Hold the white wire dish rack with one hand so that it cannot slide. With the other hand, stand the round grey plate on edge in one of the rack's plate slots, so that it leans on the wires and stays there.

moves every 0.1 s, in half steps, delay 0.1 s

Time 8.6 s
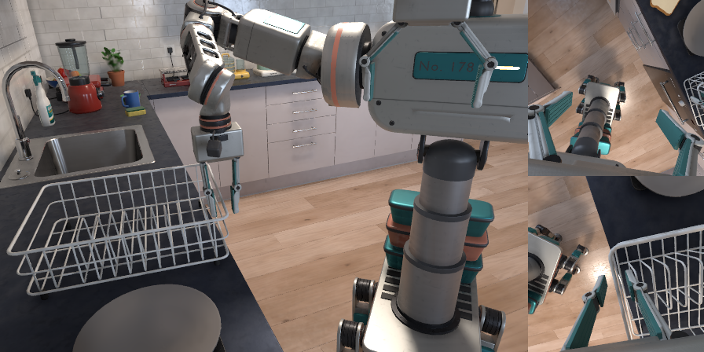C524 R471604438501600500404501473036e458514518 L556541399500600500409500540144e639485384

R494454478485500486500
R488478455471502471497
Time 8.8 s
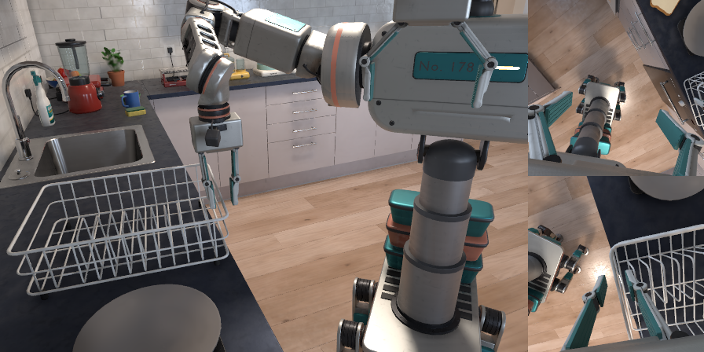C524 R471598438501600500404501473036e459513519 L556541399500600500409500540144e639485384

R484494437461504462500
R488496430455504459500
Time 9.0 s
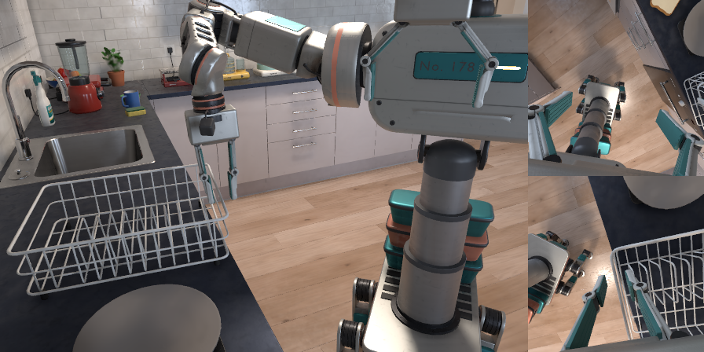C524 R470595435508599493404506473036e458516522 L556541399500600500408500540144e639485384

R496488426452506462500
R501480423450510463500
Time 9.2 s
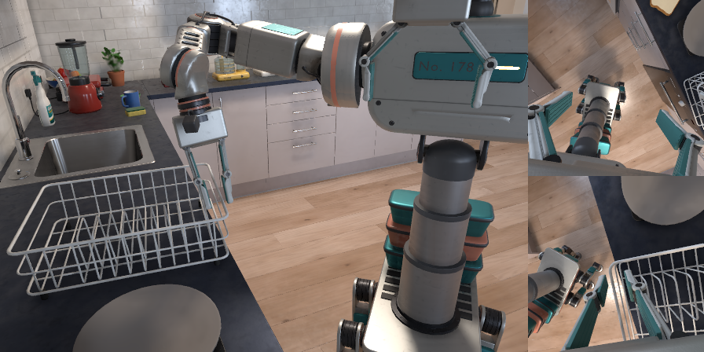C524 R469595429520596480405514473033e457524526 L556541399500600500409500540144e639485384

R503472422448514465500
R503466422447516467497
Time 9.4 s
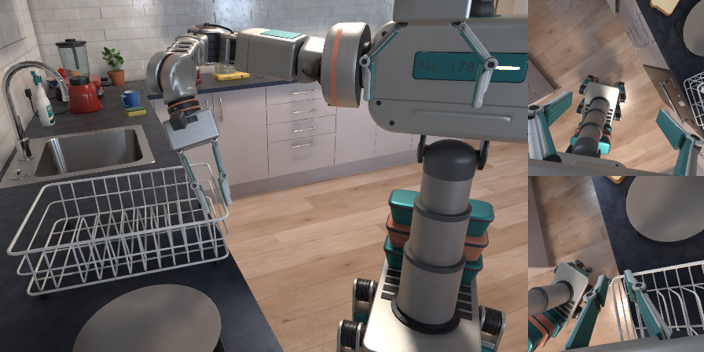C524 R469594423530589467406521473033e456531528 L556541399500600500409500540144e639485384

R504458420448518469500
R504452420448522471496
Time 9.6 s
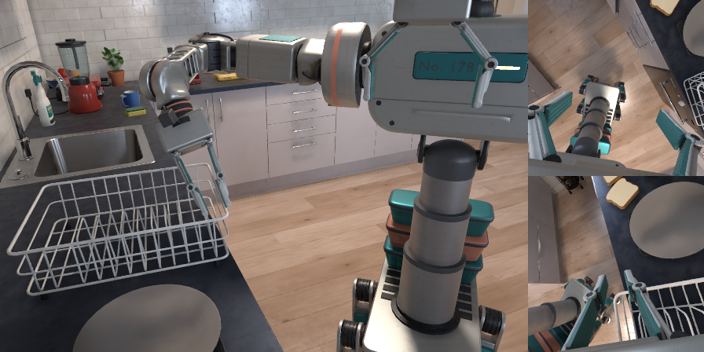C524 R469590414538577449408528473033e457539532 L556541399500600500409500540144e639485384

R503448422450524471500
R500444427450528471500
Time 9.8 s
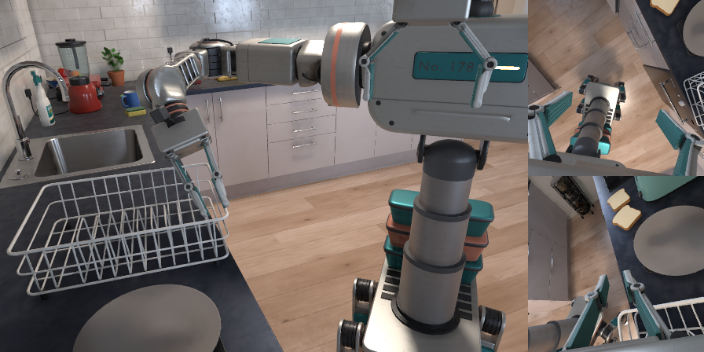C524 R470586407541565436409532475029e457542533 L556541399500600500409500540144e639485384

R497442431450530471500
R495440434452532472500
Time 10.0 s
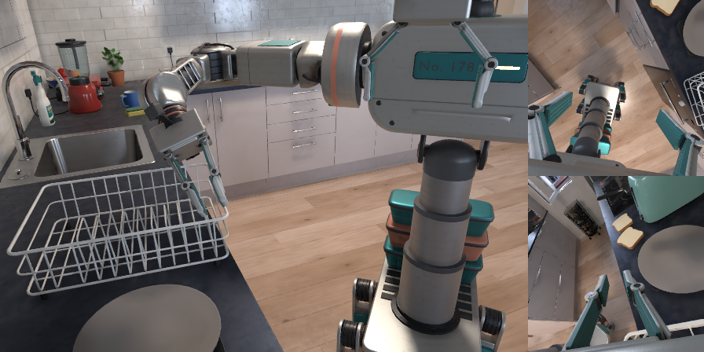C524 R470583403540555427409535476029e457543534 L556541399500600500409500540144e639485384

R492442440454536473500e506530510
R488444445456538473497e506532510
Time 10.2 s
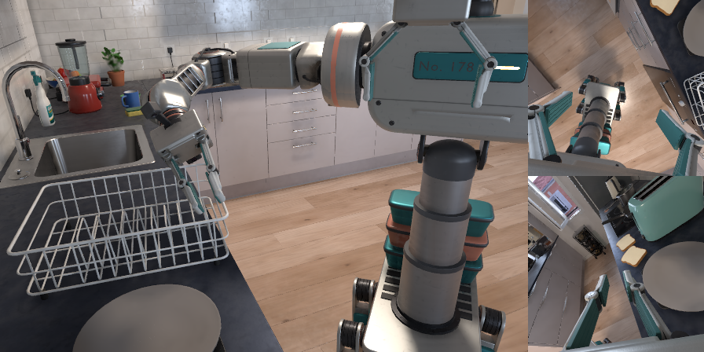C524 R469576395536537414411540480029e458548535 L556541399500600500409500540144e639485384

R484450452458540474500
R481454457459542474496
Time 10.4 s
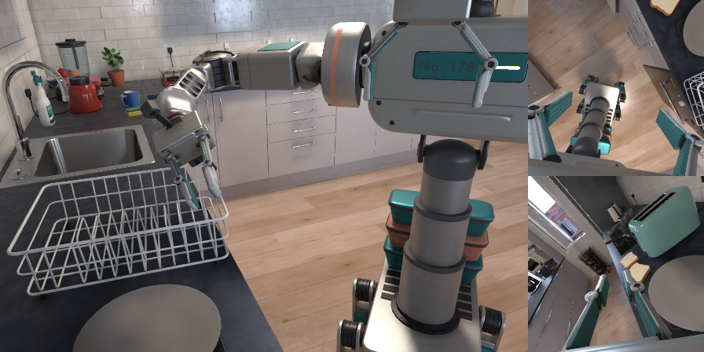C524 R468572392530526408412544483029e458549535 L556541399500600500408500540144e639485384

R479458463461544475500
R479464469464544473500
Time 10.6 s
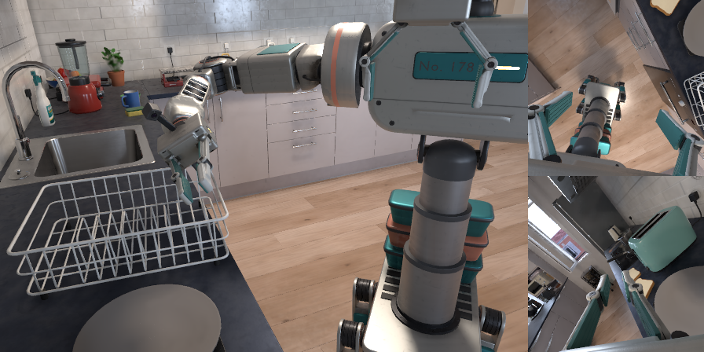C524 R466568388520513403414549488025e459553536 L556541399500600500409500540144e639485384

R477472477466546474500
R475482485468546472500
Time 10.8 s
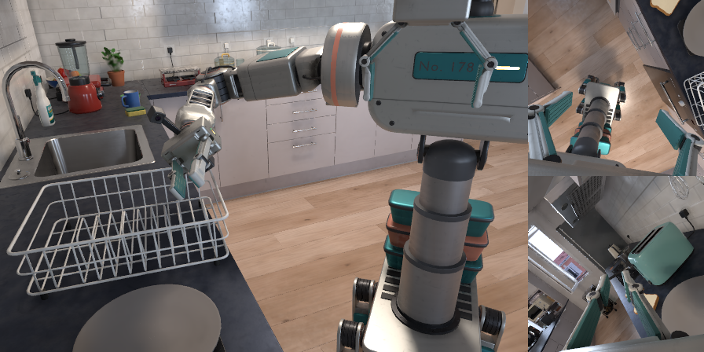C524 R464565385508501400416554494025e460561535 L556541399500600500409500540144e639485384

R475492493473548472500
R474504497475550470497e538618459
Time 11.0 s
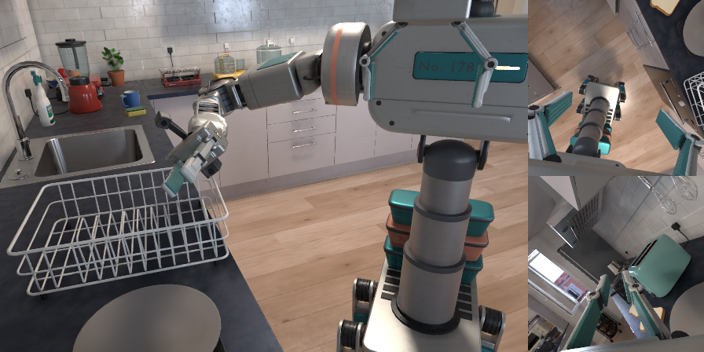C524 R462563383490490401422563501025e463575532 L556541399500600500408500540144e639485384

R476514504477550471500e551626452
R479526509479552469500e567638444
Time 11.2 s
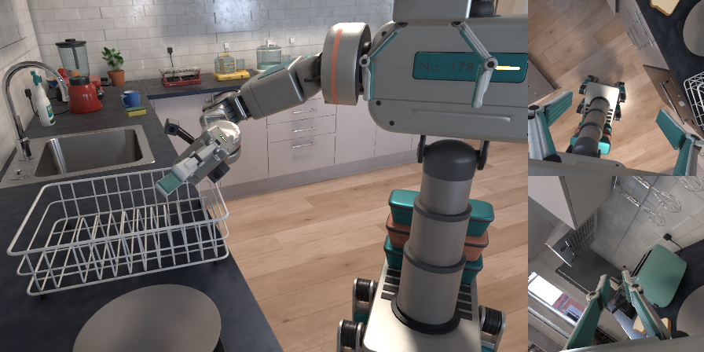C524 R460563383479485403427568506025e464580530 L556541399500600500408500540144e639485384

R483540516482552468500e585642441
R488552522484552467500
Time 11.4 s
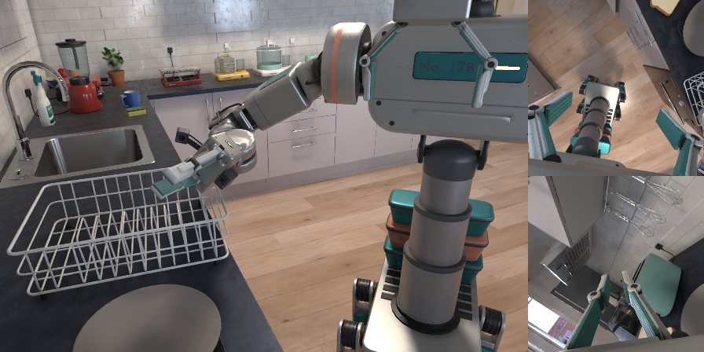C524 R458566384459482410437576513022e473597523 L556541399500600500409500540144e639485384

R493566525487552465500
R500578529491550464500
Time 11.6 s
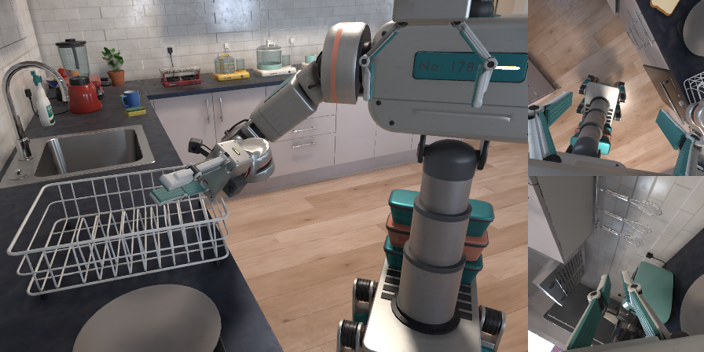C524 R456570386445482419447583518022e483609517 L556541399500600500409500540144e639485384

R507594533494550463500e645610434
R515606537496550463500e650592438
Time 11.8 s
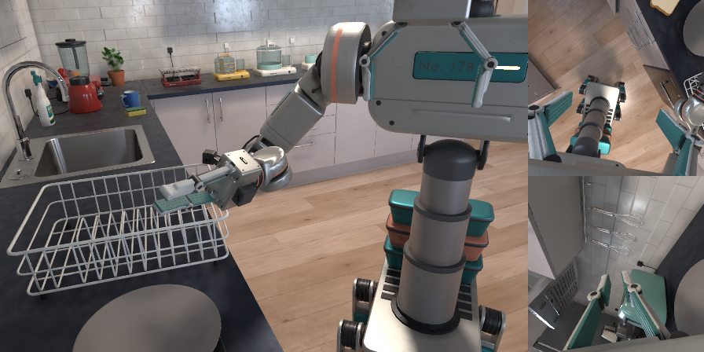C524 R456575388435486426456587521022e489615514 L556541399500600500409500540144e639485384

R523616537498548462500e655578442
R529624537501546461500e656562446
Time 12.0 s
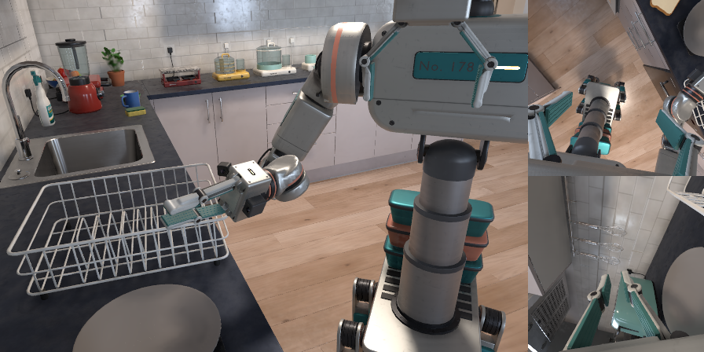C524 R457584391424493436470592525022e501623509 L556541399500600500409500540144e639485384

R537630537502544461500e650546453
R540630536504540462500e638532459
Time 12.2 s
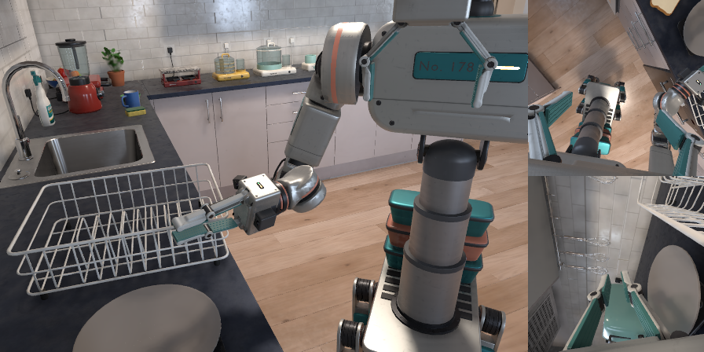C524 R460597395414504450488595529022e521631503 L556541399500600500409500540144e639485384

R539614532505534468500e615520468
R532592526503526474500e590510475
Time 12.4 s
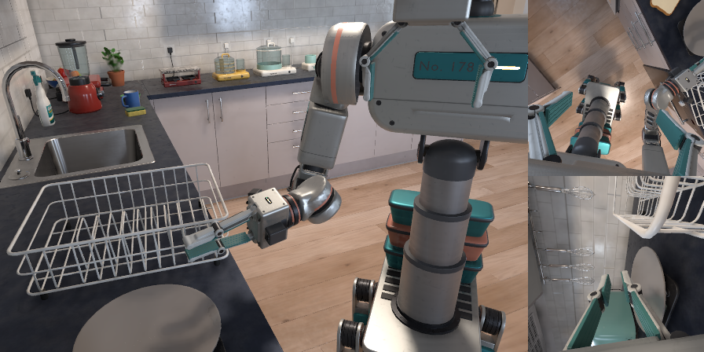C524 R463606397410512458499595530022e527632502 L556541399500600500408500540144e639485384

R521558514502516484500
R510528507
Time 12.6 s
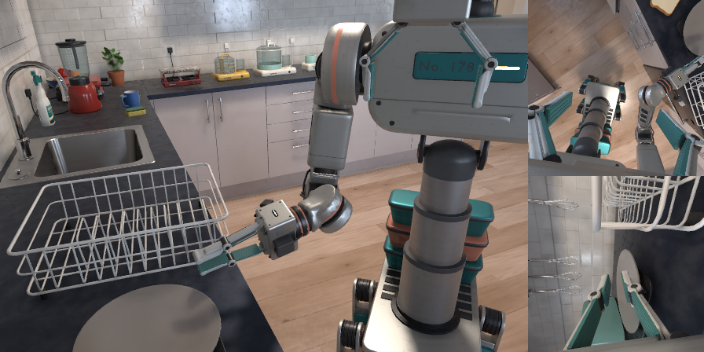C524 R466614400408520466509595531022e535633499 L556541399500600500409500540144e639485384

hold
hold
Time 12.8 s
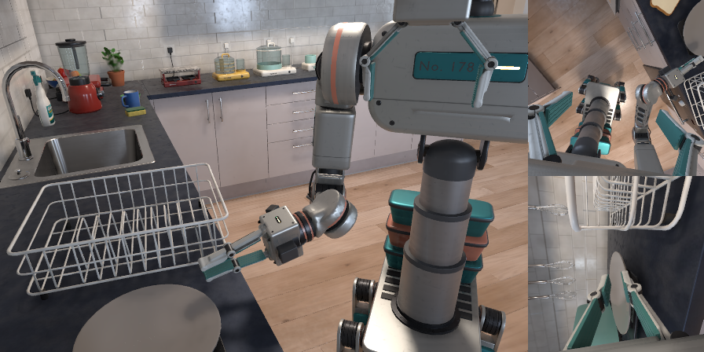C524 R468618401408523469513594531022e539634499 L556541399500600500409500540144e639485384

hold
R483512495e504500495
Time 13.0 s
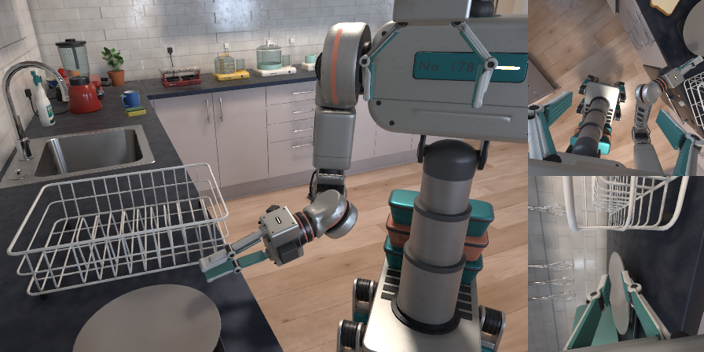C524 R468618401408524469514594531022e539634499 L556541399500600500409500540144e639485384

R466526488e505500491
R449536484
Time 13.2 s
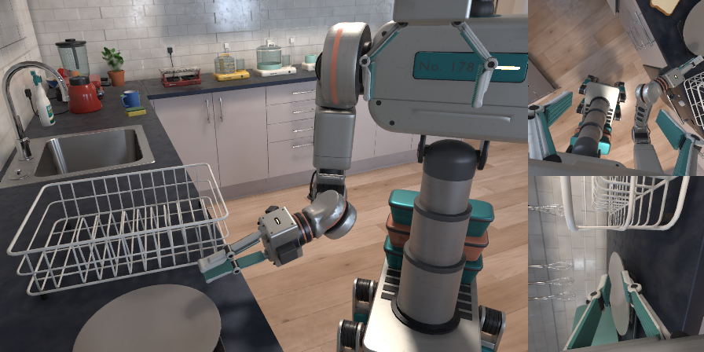C524 R466619400408524469514594531022e539634498 L556541399500600500409500540144e639485384

R441534480
R439526481
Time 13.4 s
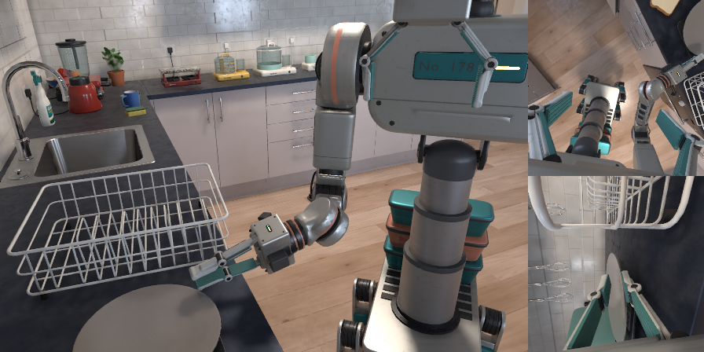C524 R462622399408524469514594531022e539634497 L556541399500600500409500540144e639485384

R443518482e476496481
R450512484e491496479
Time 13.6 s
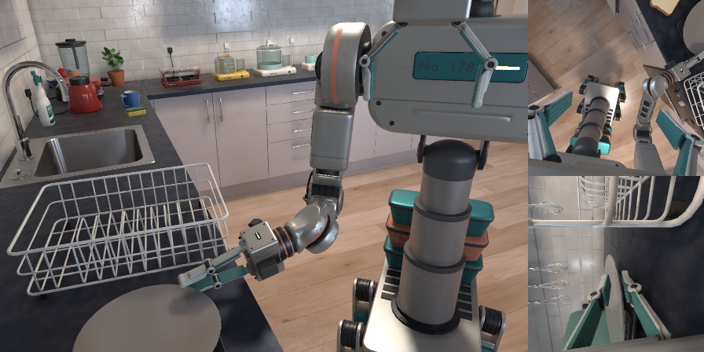C524 R456624397408523469513594531022e536633496 L556541399500600500409500540144e639485384

R462510487e499498481
R477506492e497498487
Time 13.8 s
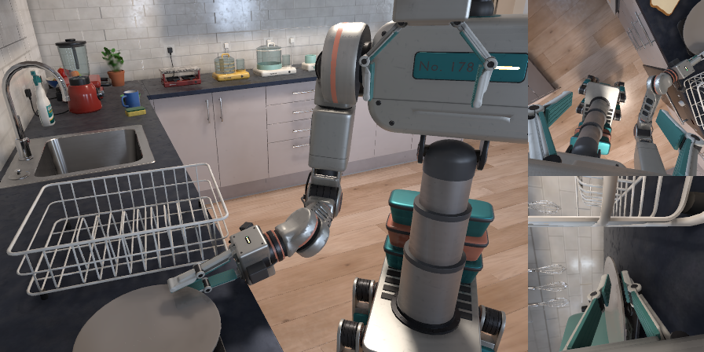C524 R452625395408524469514594531022e535633494 L556541399500600500409500540144e639485384

hold
hold
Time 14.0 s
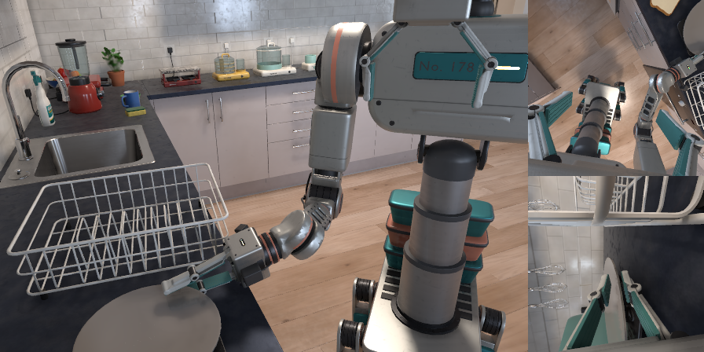C524 R450626395408524469514594531022e534633493 L556541399500600500409500540144e639485384

hold
R500502500500500500478
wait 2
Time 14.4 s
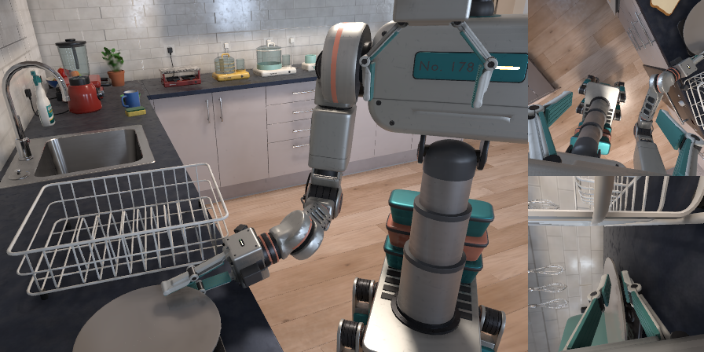C524 R450626395408524469514594531022e534633493 L556541399500600500408500540144e639485384

hold
hold
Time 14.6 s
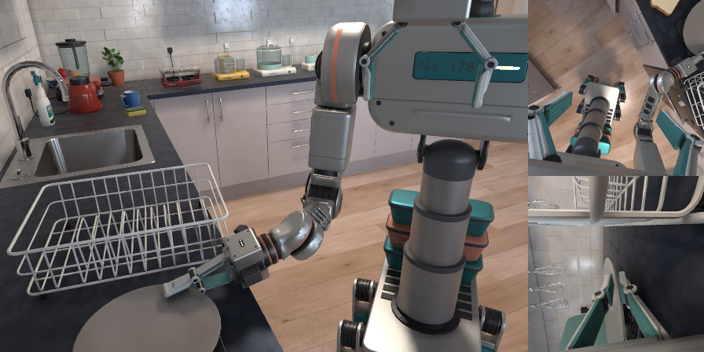C524 R450626395408524469514594531004e534633493 L556541399500600500409500540144e639485384

hold
R499492502
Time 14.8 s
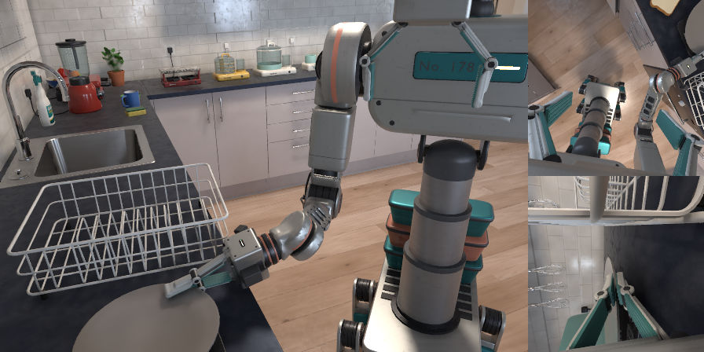C524 R450626395408523469513594531003e534633493 L556541399500600500409500540144e639485384

R499478502
R500462500
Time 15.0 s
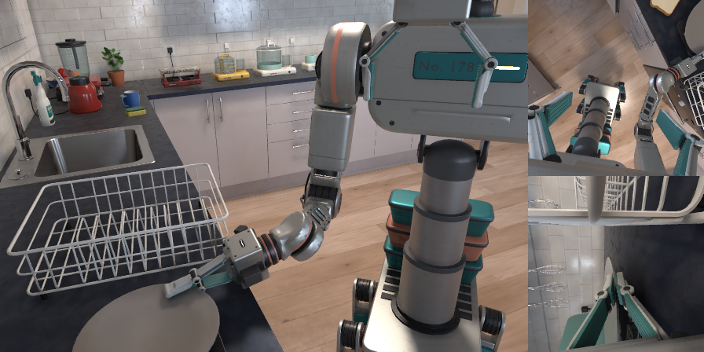C524 R450626395408523469512594531003e534633493 L556541399500600500409500540144e639485384

R501450498
R501454498
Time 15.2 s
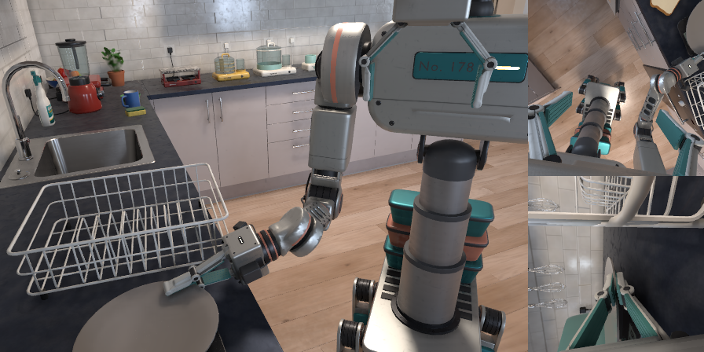C524 R450623395408525469515593533003e535633491 L556541399500600500409500540144e639485384

R502468501
hold
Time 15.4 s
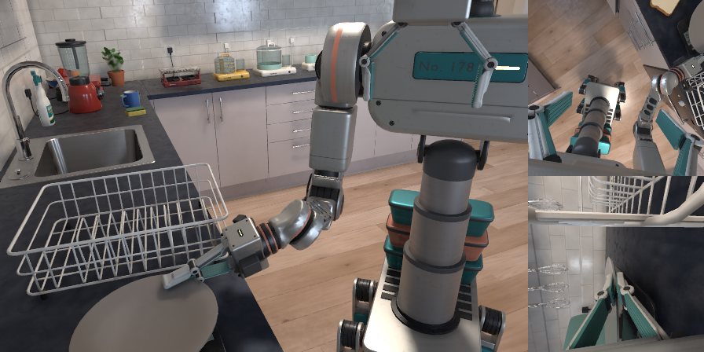C524 R450620395408525470514593533003e535632490 L556541399500600500408500540144e639485384

hold
R500496500
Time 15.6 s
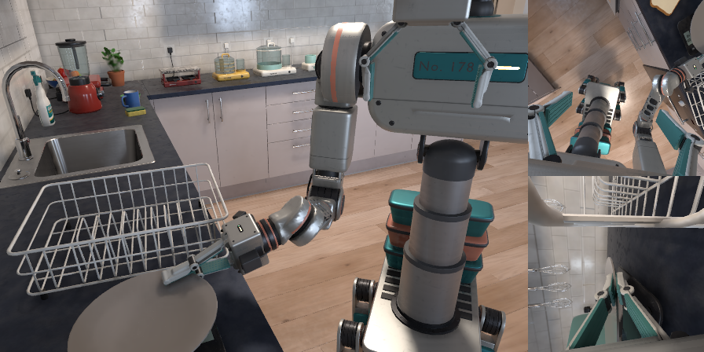C524 R450618395408525470514593533003e535632489 L556541399500600500409500540144e639485384

hold
R499484498499496504500e484498504
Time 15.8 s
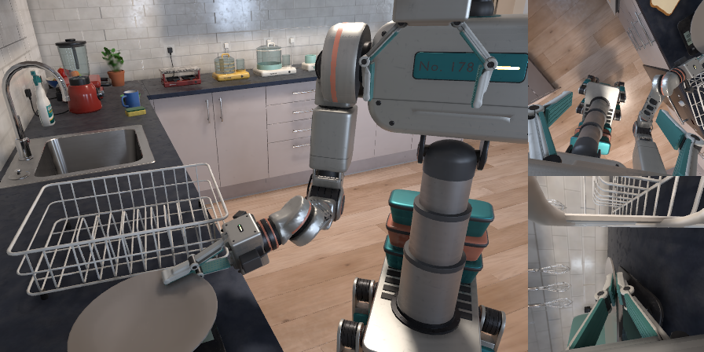C524 R450618395408525470514593533003e535632489 L556541399500600500409500540144e639485384

R496458491504490507500e470496502
R494424486511484511500e452494499
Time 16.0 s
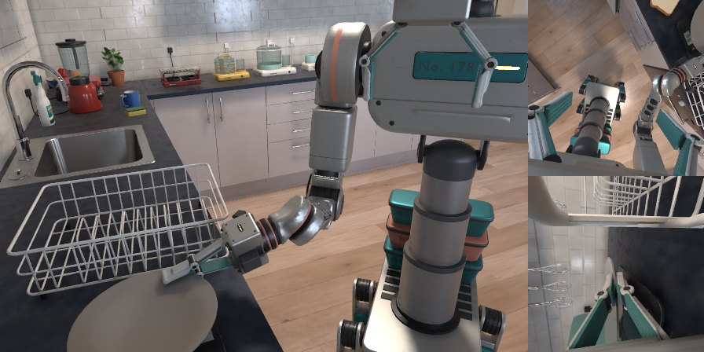C524 R450617394408524469513593534003e535632489 L556541399500600500409500540144e639485384

R490394483518476517500e438488493
R488376484521472520500e423484493
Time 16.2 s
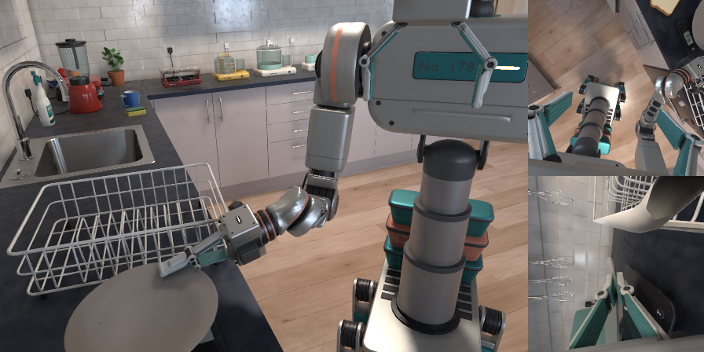C524 R449611393409523465509592539003e531632489 L556541399500600500409500540144e639485384

R484368491523470523500e414478497
R479366500523468523500e406474503
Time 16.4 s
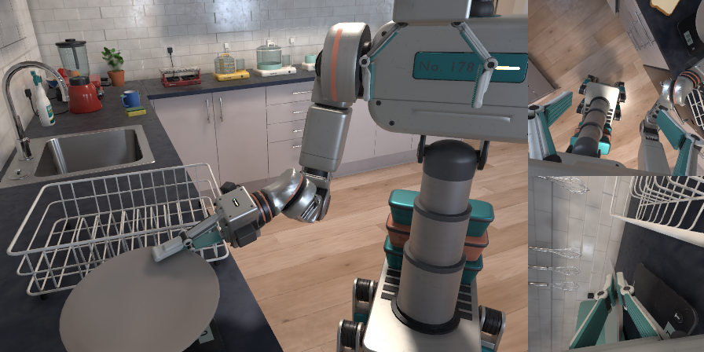C524 R448600391412522458499588547003e525631489 L556541399500600500409500540144e639485384

R476370510522468525500e399466511
R474374520520468524500e395462520 L495502505499502504492
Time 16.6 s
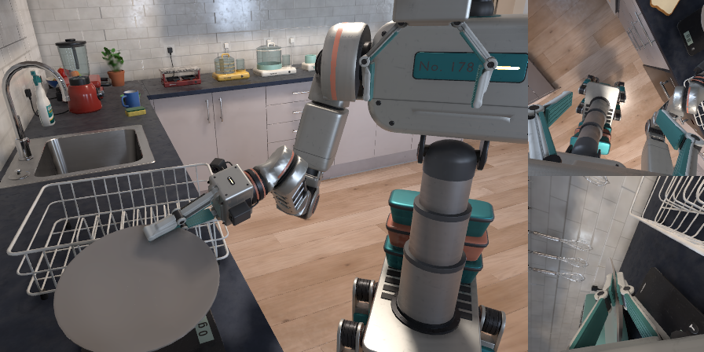C524 R447589391415520451489584554003e517629488 L556541399500600500409500540144e639485384

R473378530518468526500e393454535 L485504510497508512500
R470384539518468526500e391448549 L470512519495516519478
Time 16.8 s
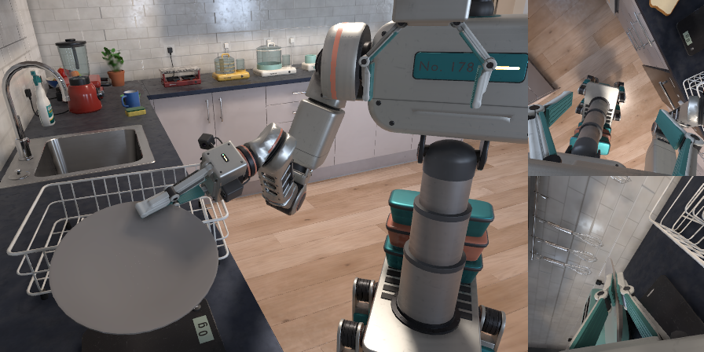C524 R444578393419518444478578558003e508625490 L556542399499600500409499541138e639485384

R470388550518468526500e390438567 L458520524492524527500
R467398559518468526500 L447530525493528531485
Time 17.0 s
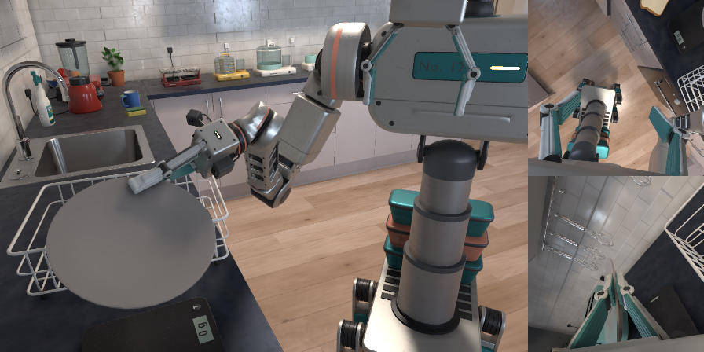C524 R442569397424517437466572560003e498621494 L553543401493600498411494546121e639486383

R467404566515466527500 L444538522493532533500
R468414570513466527500 L441544519495534534485
